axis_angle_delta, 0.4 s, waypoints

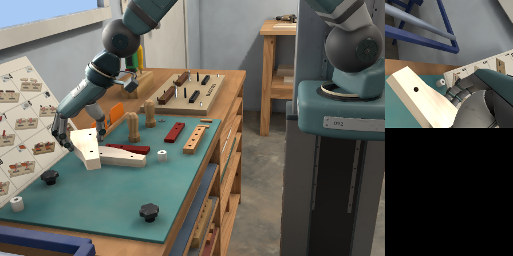R 276 -581 949, -17 -5 -98, 57 -82 -6, 47, tips 16 15 125, 24 76 126, 7 78 125. Base. Camera 934 -167 1284, -89 -23 -39, -24 97 -3

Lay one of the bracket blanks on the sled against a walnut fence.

position: 0.0 0.0 0.1; rotation: 0.49 -0.51 -0.71 0.4; gripper: 3.3; thumb: 0.1 2.8 -0.6; index: -0.1 -1.4 -0.3; middle: 0.0 -1.3 -0.4
base: -5.3 0.0 -0.1
